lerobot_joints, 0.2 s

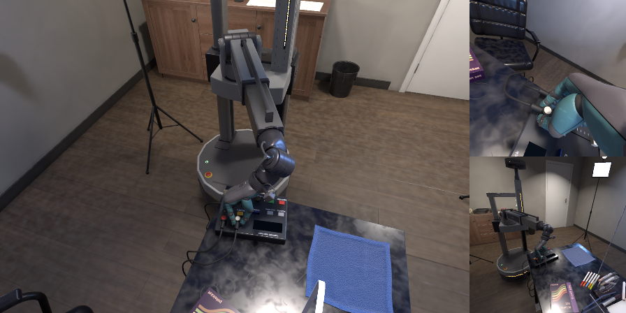R joints -27 89 207 -39 -85 116, 757 218 71, 31 8 -95, 15 -99 -4, 11, tips 15 32 122, 24 55 121, 7 60 122, -8 29 64, -17 31 57. Torso joints 521. Camera 1175 375 814, -65 -24 -72, -32 95 -3
{"j1.pos": -26.7, "j2.pos": 89.0, "j3.pos": 207.3, "j4.pos": -38.8, "j5.pos": -85.3, "j6.pos": 116.5, "grip.pos": 11, "thumb_x.pos": 15.3, "thumb_y.pos": 32.0, "thumb_z.pos": 121.9, "index_x.pos": 23.7, "index_y.pos": 55.2, "index_z.pos": 121.3, "middle_x.pos": 7.0, "middle_y.pos": 59.9, "middle_z.pos": 122.2, "ring_x.pos": -7.9, "ring_y.pos": 28.8, "ring_z.pos": 64.3, "little_x.pos": -17.1, "little_y.pos": 31.0, "little_z.pos": 57.2, "t1.pos": 521.5}

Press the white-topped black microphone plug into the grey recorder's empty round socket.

{"j1.pos": -26.8, "j2.pos": 88.1, "j3.pos": 208.3, "j4.pos": -39.1, "j5.pos": -84.7, "j6.pos": 117.6, "grip.pos": 0, "thumb_x.pos": 24.4, "thumb_y.pos": 81.7, "thumb_z.pos": 84.3, "index_x.pos": 17.3, "index_y.pos": 27.9, "index_z.pos": 106.7, "middle_x.pos": 4.4, "middle_y.pos": 33.8, "middle_z.pos": 105.6, "ring_x.pos": -7.8, "ring_y.pos": 28.8, "ring_z.pos": 63.3, "little_x.pos": -16.1, "little_y.pos": 31.0, "little_z.pos": 58.4, "t1.pos": 521.2}
